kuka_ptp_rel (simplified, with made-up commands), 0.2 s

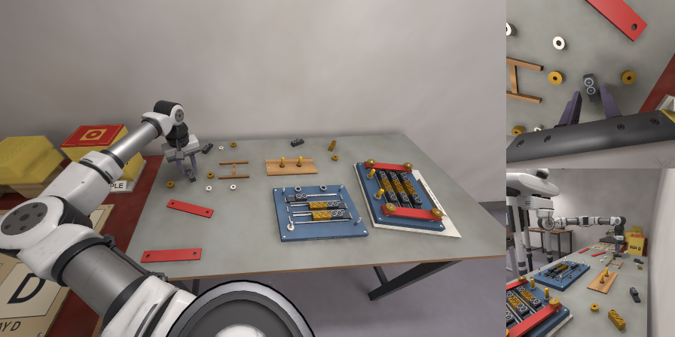R joints -61 93 88 90 87 92 128, 778 149 53, 0 0 -100, -39 92 0, 35. Torso joints 609. Base. Camera 250 -12 553, 70 -11 -71, -15 -99 0

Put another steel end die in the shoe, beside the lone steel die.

PTP_REL {A1 -0.03, A2 -0.89, A3 0.91, A4 0.08, A5 0.88, A6 -0.90, A7 0.02}
